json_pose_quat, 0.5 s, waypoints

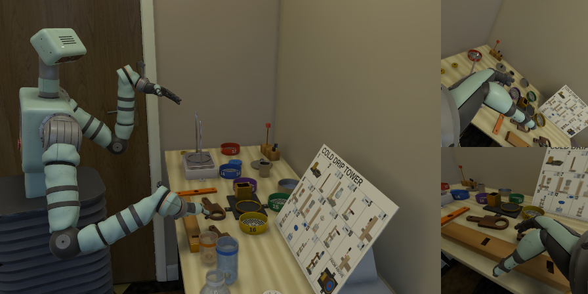R 411 -347 861, 15 63 -76, 97 -23 -1, 81, tips 13 -10 103, 18 89 104, 3 90 105. L 483 47 1166, 24 -94 -25, -86 -33 40, 81, tips 13 10 103, 18 -89 104, 3 -90 105. Base. Camera -35 -1525 1570, 40 85 -35, 91 -42 0
{"right": {"position": [0.411, -0.347, 0.861], "rotation": [0.214, -0.738, -0.581, -0.268], "gripper": 0.081, "thumb": [0.013, -0.010, 0.103], "index": [0.018, 0.089, 0.104], "middle": [0.003, 0.090, 0.105]}, "left": {"position": [0.483, 0.047, 1.166], "rotation": [0.468, 0.713, -0.343, 0.393], "gripper": 0.081, "thumb": [0.013, 0.010, 0.103], "index": [0.018, -0.089, 0.104], "middle": [0.003, -0.090, 0.105]}, "base": [0.000, 0.000, 0.000]}

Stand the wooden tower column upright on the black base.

{"right": {"position": [0.417, -0.327, 0.842], "gripper": 0.076, "thumb": [0.013, -0.005, 0.104], "index": [0.018, 0.084, 0.105], "middle": [0.003, 0.085, 0.105]}, "left": {"position": [0.484, 0.047, 1.166], "rotation": [0.468, 0.714, -0.343, 0.392]}}
